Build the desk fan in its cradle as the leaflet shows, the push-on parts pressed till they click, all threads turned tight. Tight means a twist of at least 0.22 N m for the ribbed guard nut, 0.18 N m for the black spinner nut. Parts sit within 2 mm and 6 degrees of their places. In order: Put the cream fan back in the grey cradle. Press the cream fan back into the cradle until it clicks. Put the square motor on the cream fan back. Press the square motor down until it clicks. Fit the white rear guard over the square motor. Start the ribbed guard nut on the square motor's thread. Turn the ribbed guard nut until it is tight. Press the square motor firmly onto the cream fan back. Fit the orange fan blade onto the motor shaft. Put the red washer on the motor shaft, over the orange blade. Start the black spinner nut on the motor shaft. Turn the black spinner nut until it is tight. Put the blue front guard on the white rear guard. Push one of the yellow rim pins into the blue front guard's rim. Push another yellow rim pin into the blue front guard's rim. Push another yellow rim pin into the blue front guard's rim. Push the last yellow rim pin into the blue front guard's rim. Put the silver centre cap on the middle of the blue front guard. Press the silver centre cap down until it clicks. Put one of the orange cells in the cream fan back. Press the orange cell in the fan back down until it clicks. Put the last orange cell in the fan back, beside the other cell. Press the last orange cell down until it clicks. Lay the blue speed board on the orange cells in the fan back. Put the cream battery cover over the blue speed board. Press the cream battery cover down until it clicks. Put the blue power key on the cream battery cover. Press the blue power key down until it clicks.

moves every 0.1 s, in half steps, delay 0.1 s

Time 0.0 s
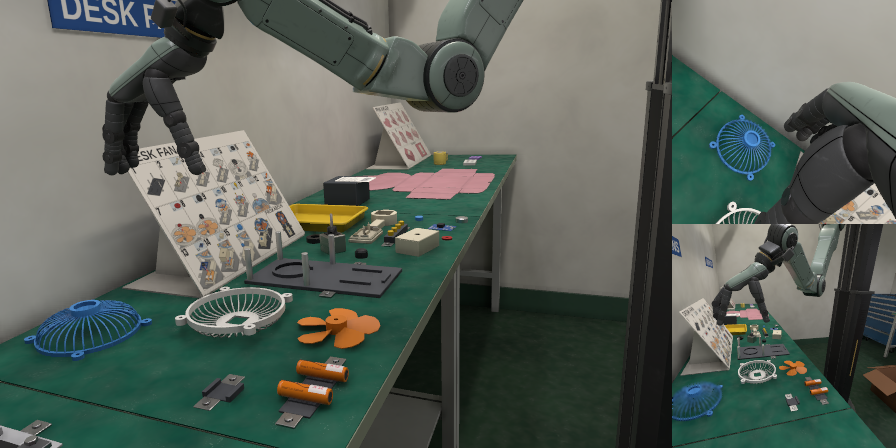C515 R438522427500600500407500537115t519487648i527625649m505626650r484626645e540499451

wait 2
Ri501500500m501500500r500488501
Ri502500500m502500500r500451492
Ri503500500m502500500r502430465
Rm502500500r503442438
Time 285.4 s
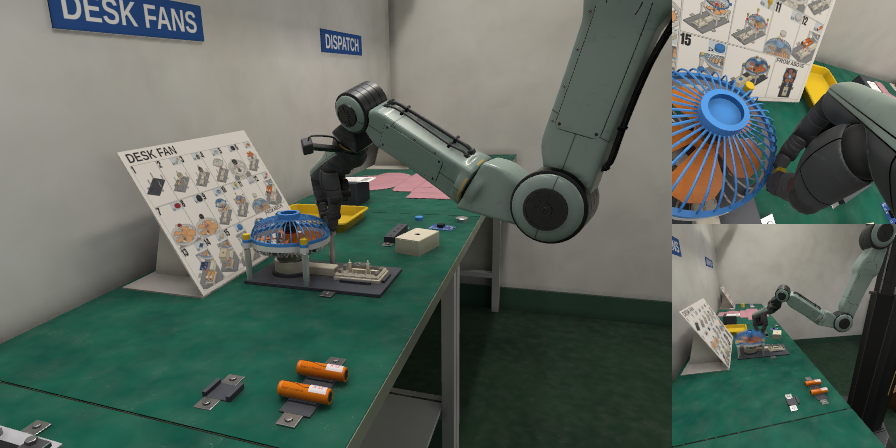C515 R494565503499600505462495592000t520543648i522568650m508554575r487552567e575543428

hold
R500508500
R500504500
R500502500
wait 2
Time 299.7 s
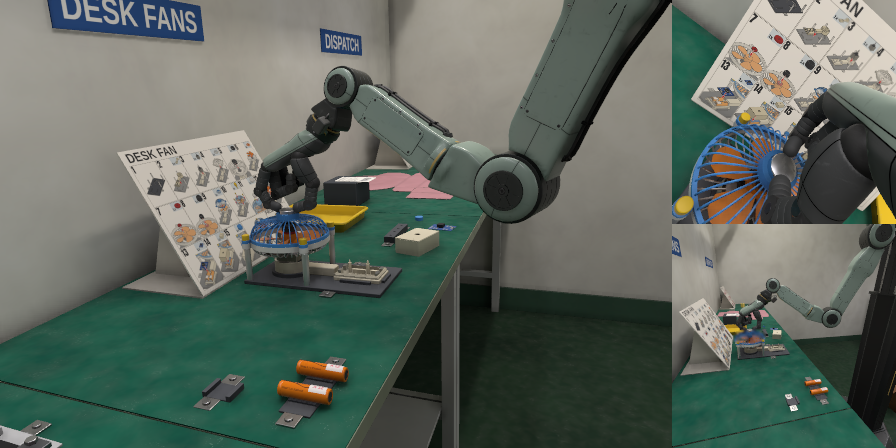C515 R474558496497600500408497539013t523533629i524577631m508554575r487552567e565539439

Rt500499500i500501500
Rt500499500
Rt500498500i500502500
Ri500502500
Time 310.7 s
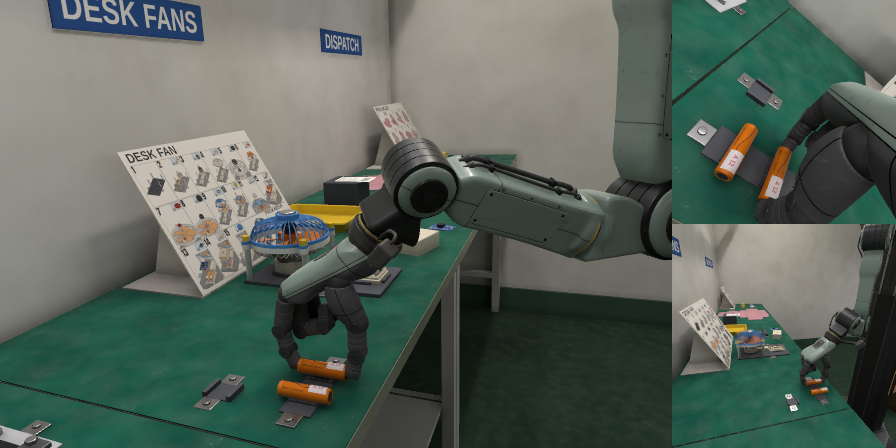C515 R492581398500600500408500539039t520515649i520594650m508553577r487550570e601546415

R510462546
R515470572r500501498
R519482591
R519488600
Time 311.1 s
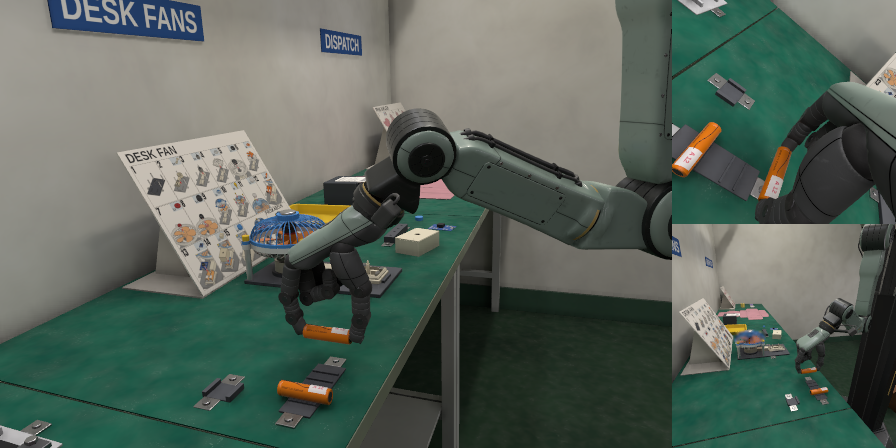C515 R495574415500600499408500538040t520515649i520594650m508554576r487551567e605546415

R519490600
R519490596
R518492593
R517492595
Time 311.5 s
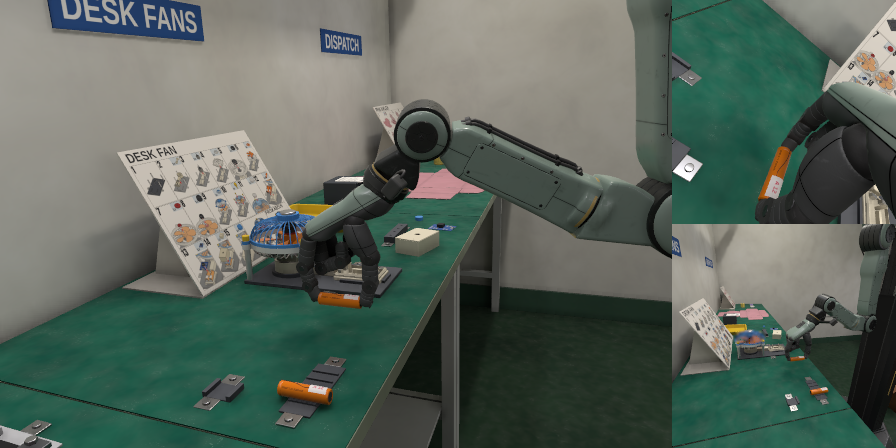C515 R500572436500600499408500538040t520515649i520594650m508554576r487551567e608546411

R519490596
R520490599
R519490600
R519490600
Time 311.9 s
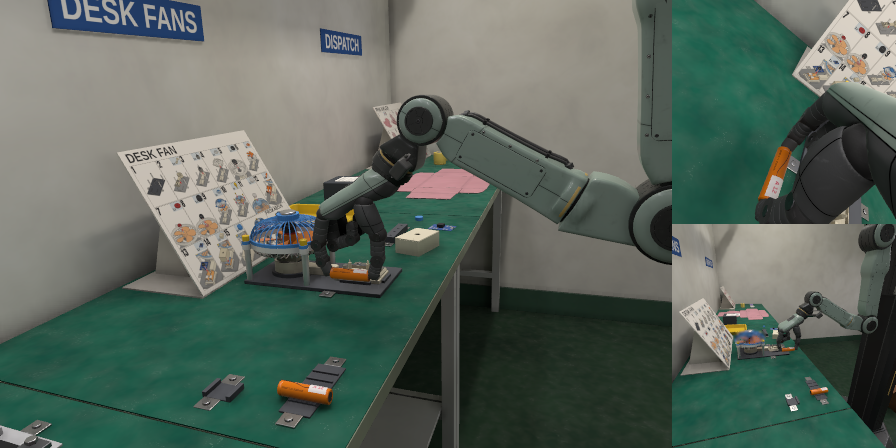C515 R503570455500600499408500538040t520515649i520594650m508554576r487551567e602546410

R519490603
R520492601
R520500599
R517512588
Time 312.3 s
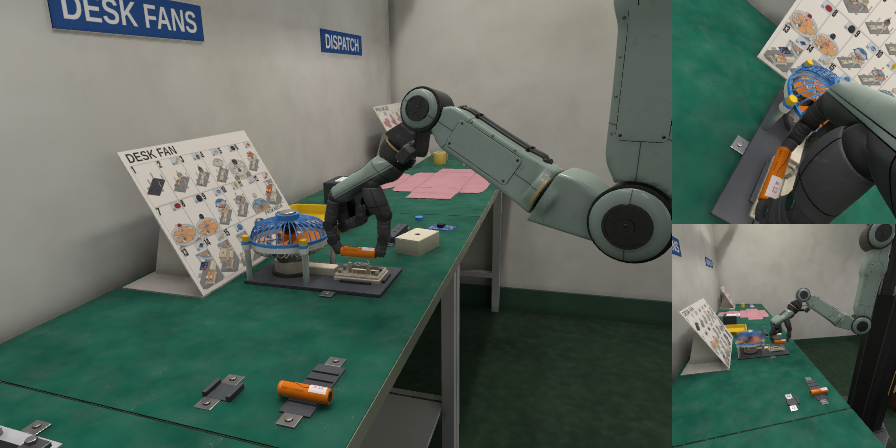C515 R508570480500600499408500538040t520515649i520594650m508554576r487551567e593546415

R510530553
R503540518
R500526500
R499508497
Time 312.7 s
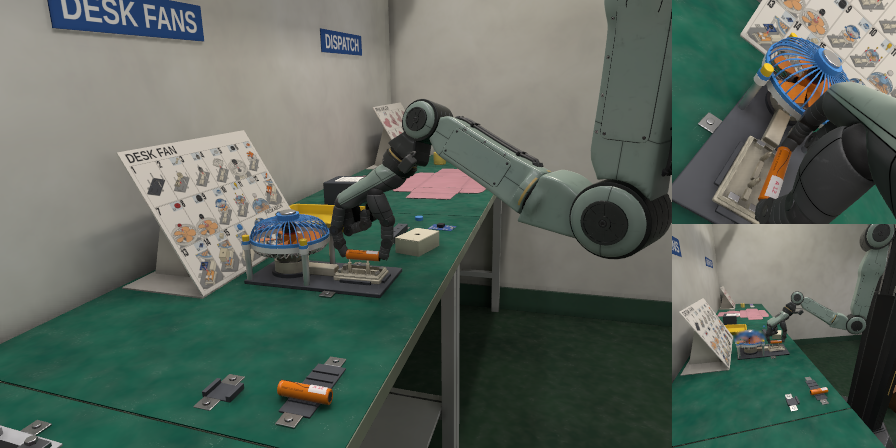C515 R509576485500600499408500538040t520515649i520594650m508554576r487551567e592546417

hold
hold
R500506500500502500500
R498512499498504499500
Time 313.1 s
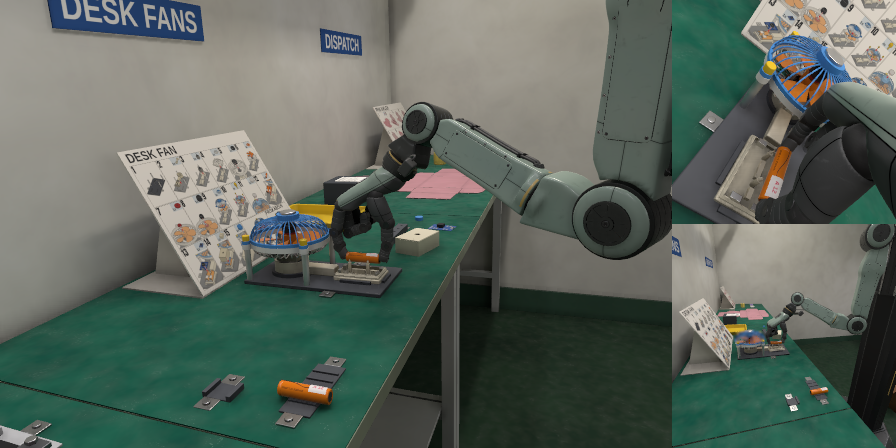C515 R509577485500600499408500539040t520515649i520594650m508554576r487551567e593546417

R498514499
R500512500
hold
R501502498
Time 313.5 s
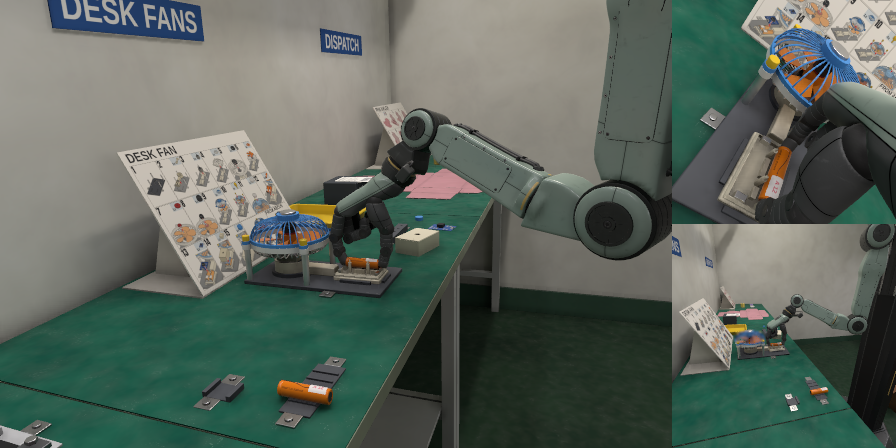C515 R509578485500600499408501540039t520516649i520594650m508554576r487551567e593546416

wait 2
Rt501507500i500493500
Rt501500500i500499500
Rt500499500i500501500
Rt500499500
Rt500499500i501500500
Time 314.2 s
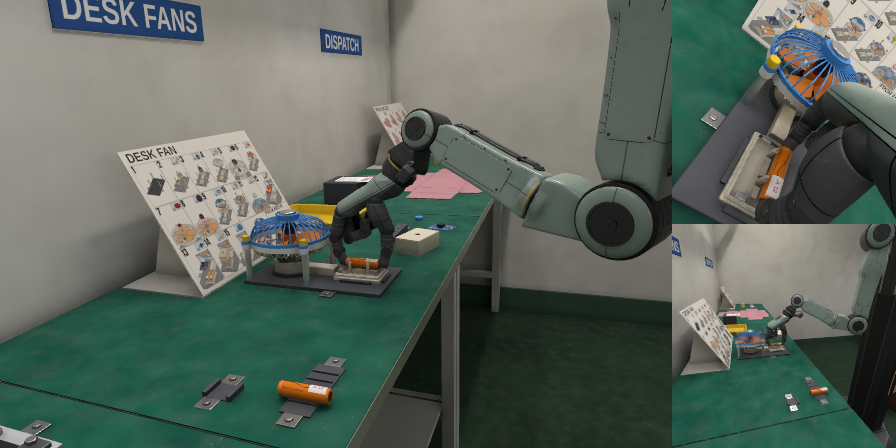C515 R509579484500600499408501540042t520514649i520597650m508554576r487551567e593546416

Rt500499500i500501500
Rt500495500i500505500m500500501r500500501
Rt500496500i500506500m500499506r500498506
Rt500498500i500506500m500498509r500497508
Rm500499509r500497508
Ri500504500m500500507r500499506
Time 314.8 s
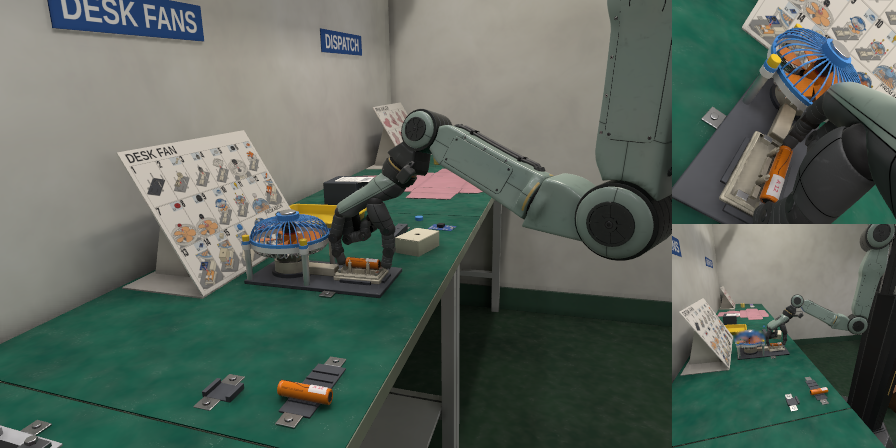C515 R509579484500600499408501540047t520510649i520600650m508552585r487548575e593546416

Ri500504500r500500504
hold
Ri500505500m500500501r500500502
R499492502
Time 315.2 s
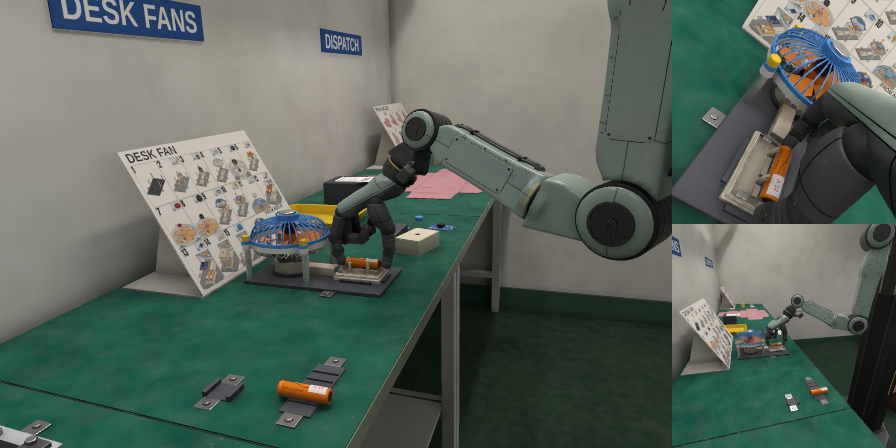C515 R509579484501600499408501540047t520510649i520601650m508552589r487548579e593546416

R499482502501498503500
R498474499502498504500
R501474498502498504500i500498500
R500480500i500497500
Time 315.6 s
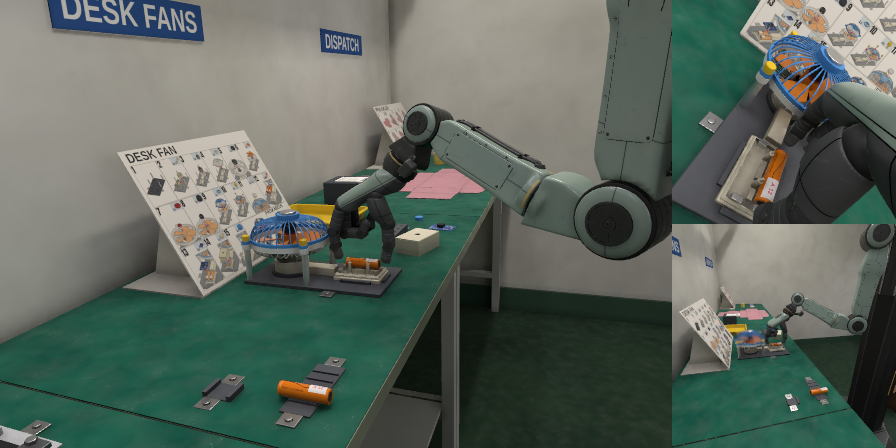C515 R509574484498600500408498539049t520510649i520605650m508552589r487548580e593546416

R500492500i500497500
hold
hold
Rt500501500i500498500
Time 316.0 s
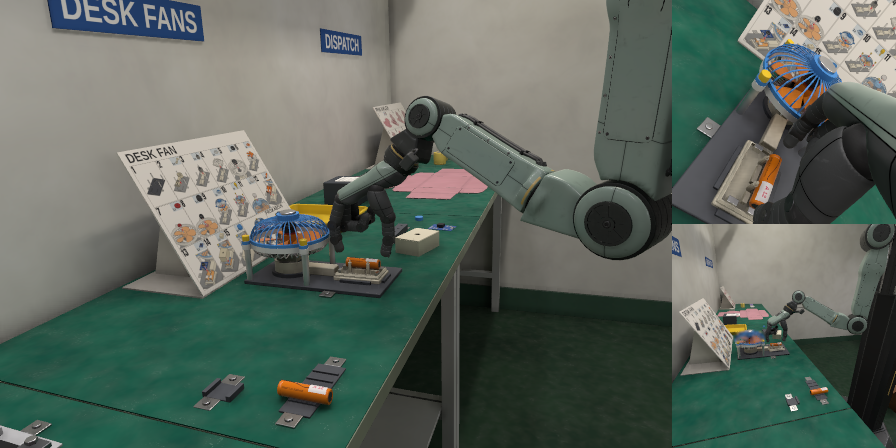C515 R509573484498600500408498539048t520510649i520602650m508552589r487548580e593546416

Rt500505500i500495500
Rt500508500i500492500
Rt500510500i500490500
Rt500511500i500489500
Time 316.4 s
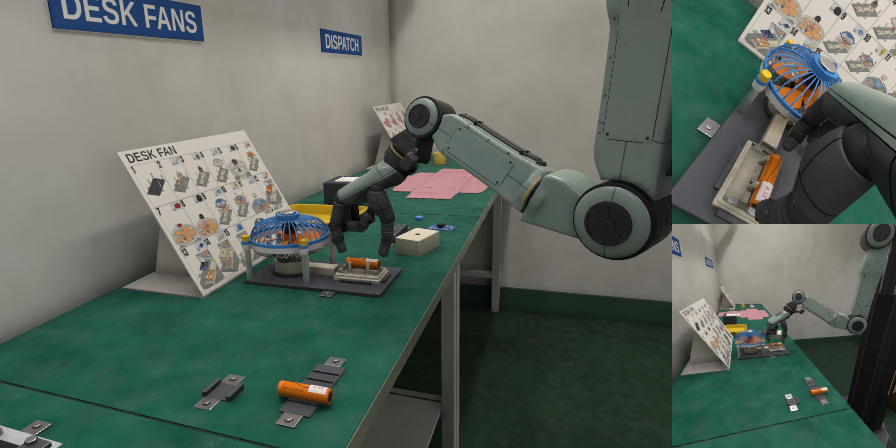C515 R509573484498600500408498539036t520518649i520594650m508552589r487548580e593546417

Rt500501500i500499500
Rt500503499i500496499m500500499r500501499
Rt500499500i500498500m500500501r500501500
Rt500504500i500496500
Rt500504500i500497500m500500501
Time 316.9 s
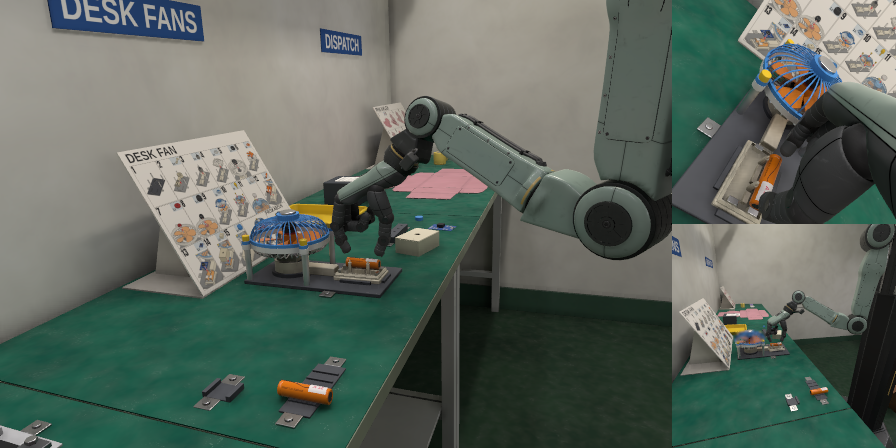C515 R509573484498600500408498539028t519523649i520587650m508552589r487549580e593546417

Rt500501500i499500500
Rt500505499i500495499m500500499r500500499
Rt500501500i500500501m499500500r500499500
Rt500501500i500499500
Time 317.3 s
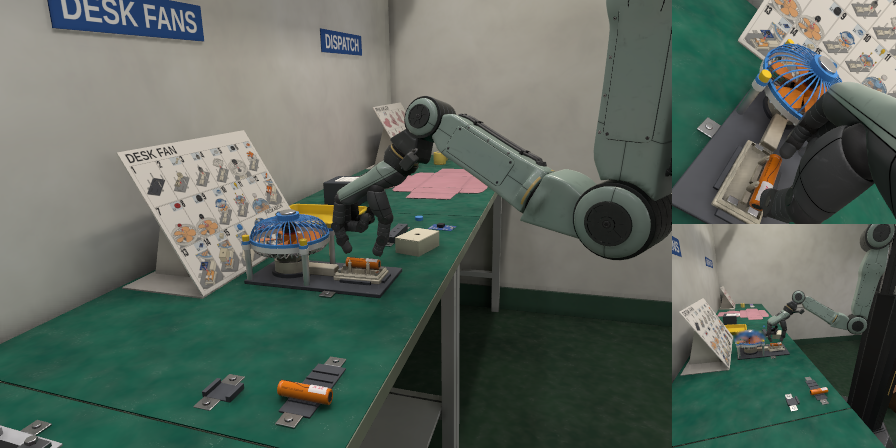C515 R509573484498600500408498539023t520527648i520585650m508552589r487548580e593546417

Rt500506499i500495499m500500498r500500498
Rt500501500i500498500m500501500r500501500
Ri500501500m500500501r500500501
Rt500497501
hold
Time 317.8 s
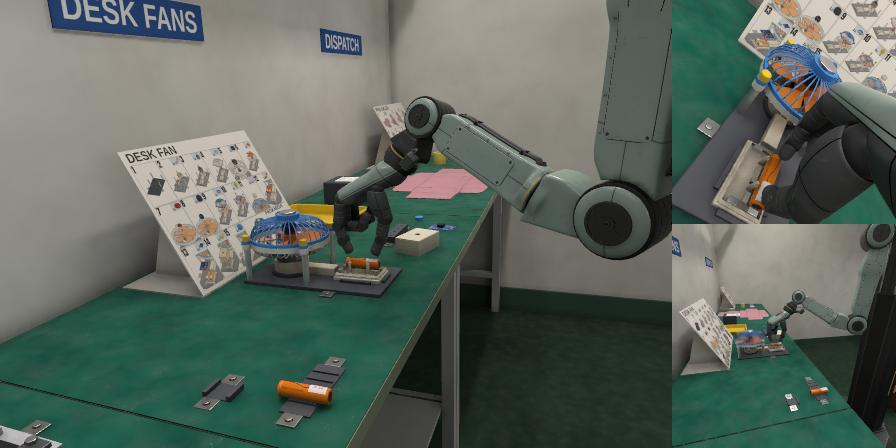C515 R509573484498600500408498539021t519528649i520584650m508552590r487548580e593546417

hold
R502508501
R503518499
R501520498
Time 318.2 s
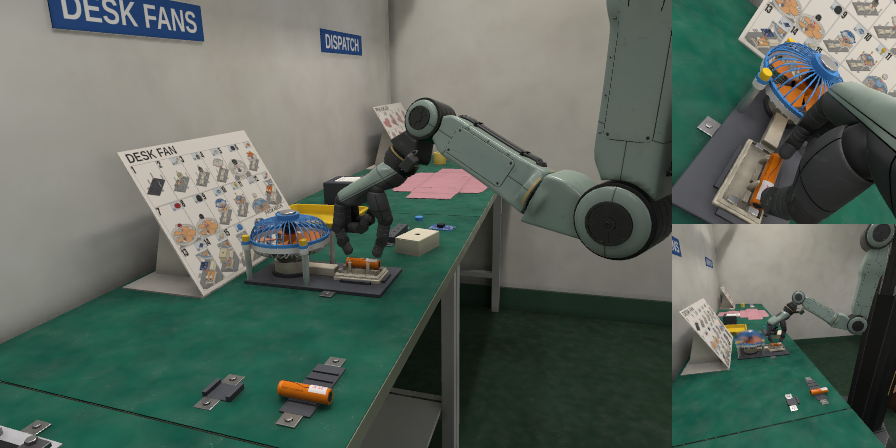C515 R509575484498600500408498539022t519527649i520584650m508552590r487548580e593546416

R500518500
R500522500
R500522500t500501500i499500501
Ri499501501
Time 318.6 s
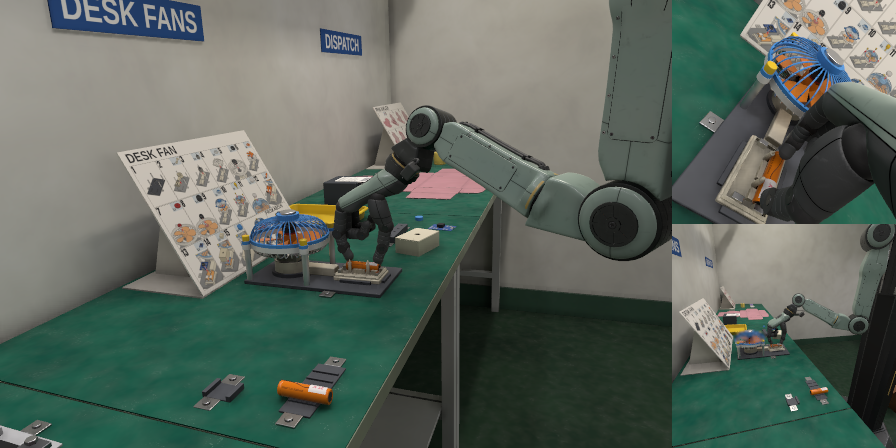C515 R509576484497600501408497539023t519526649i520584649m508552590r487548580e594546415

hold
R502520501i499502501
Rt500503500
R500518500t500501500i499504501
R500502500t501498499i499507500
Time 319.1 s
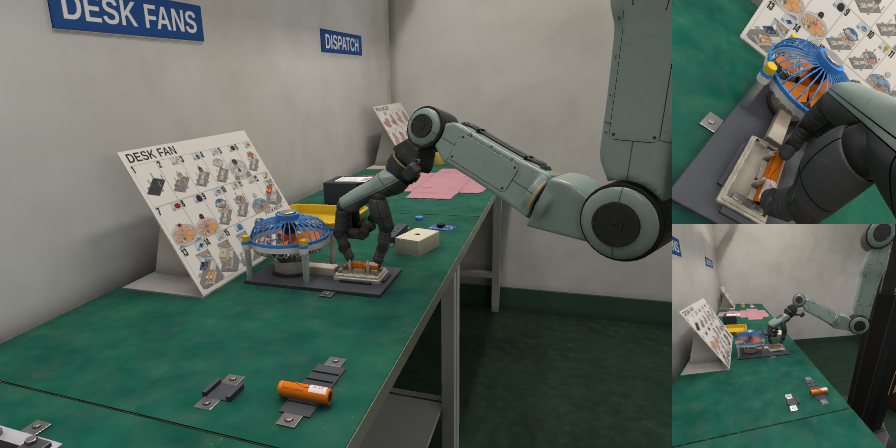C515 R509576484496600501408496539022t519526649i520583650m508552590r487548580e594546415

R500486500i499508500
R499472502i499508500
R500466500t500498500i500501500
R501478498500500500500i500498500
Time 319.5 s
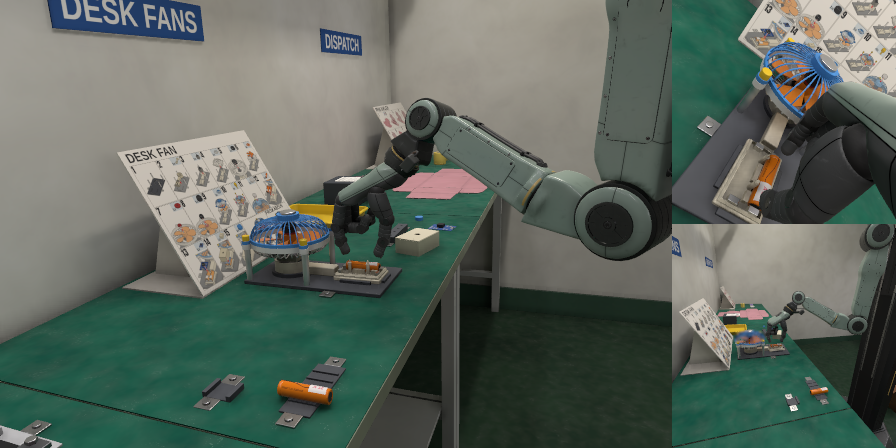C515 R509572484498600500408498539029t520524648i519592650m508552590r487548580e593546417

hold
Ri500498500
hold
Rt500501501i500497500
